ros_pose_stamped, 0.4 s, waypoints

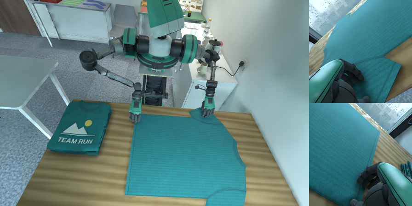R 444 -110 16, 0 0 -100, 100 0 0, 37, tips 15 21 124, 21 73 125, 4 73 125, -12 73 122, -28 75 109. L 356 371 16, 1 0 -100, -100 0 -1, 37, tips 15 -21 124, 21 -73 125, 4 -73 125, -12 -73 122, -28 -75 109. Base. Camera 992 -67 829, -64 6 -76, -2 99 10
right_pose: {position: {x: 0.4443, y: -0.1103, z: 0.0158}, orientation: {x: 0.706, y: 0.708, z: 0.000, w: 0.002}}
right_gripper: {position: 0.0373}
right_thumb: {thumb_x: 0.0152, thumb_y: 0.0211, thumb_z: 0.1242}
right_index: {index_x: 0.0213, index_y: 0.0733, index_z: 0.1254}
right_middle: {middle_x: 0.0037, middle_y: 0.0734, middle_z: 0.1252}
right_ring: {ring_x: -0.0122, ring_y: 0.0731, ring_z: 0.1216}
right_little: {little_x: -0.0278, little_y: 0.0746, little_z: 0.1093}
left_pose: {position: {x: 0.3564, y: 0.3709, z: 0.0155}, orientation: {x: -0.707, y: 0.708, z: -0.002, w: 0.003}}
left_gripper: {position: 0.0370}
left_thumb: {thumb_x: 0.0149, thumb_y: -0.0212, thumb_z: 0.1235}
left_index: {index_x: 0.0207, index_y: -0.0731, index_z: 0.1253}
left_middle: {middle_x: 0.0041, middle_y: -0.0732, middle_z: 0.1250}
left_ring: {ring_x: -0.0123, ring_y: -0.0733, ring_z: 0.1216}
left_little: {little_x: -0.0278, little_y: -0.0748, little_z: 0.1093}
base: {forward: 0.0000, left: 0.0000, turn_left: 0.000}

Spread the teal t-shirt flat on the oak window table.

right_pose: {position: {x: 0.4474, y: -0.1110, z: 0.0118}, orientation: {x: 0.707, y: 0.707, z: -0.002, w: 0.000}}
right_gripper: {position: 0.0000}
right_thumb: {thumb_x: 0.0199, thumb_y: 0.0656, thumb_z: 0.1069}
right_index: {index_x: 0.0206, index_y: 0.0483, index_z: 0.1185}
right_middle: {middle_x: 0.0047, middle_y: 0.0583, middle_z: 0.1212}
right_ring: {ring_x: -0.0122, ring_y: 0.0653, ring_z: 0.1216}
right_little: {little_x: -0.0279, little_y: 0.0690, little_z: 0.1093}
left_pose: {position: {x: 0.3592, y: 0.3715, z: 0.0119}, orientation: {x: -0.707, y: 0.707, z: 0.000, w: 0.000}}
left_gripper: {position: 0.0000}
left_thumb: {thumb_x: 0.0194, thumb_y: -0.0651, thumb_z: 0.1065}
left_index: {index_x: 0.0198, index_y: -0.0471, index_z: 0.1176}
left_middle: {middle_x: 0.0043, middle_y: -0.0580, middle_z: 0.1208}
left_ring: {ring_x: -0.0122, ring_y: -0.0637, ring_z: 0.1215}
left_little: {little_x: -0.0279, little_y: -0.0659, little_z: 0.1093}
base: {forward: 0.0004, left: -0.0002, turn_left: 0.000}
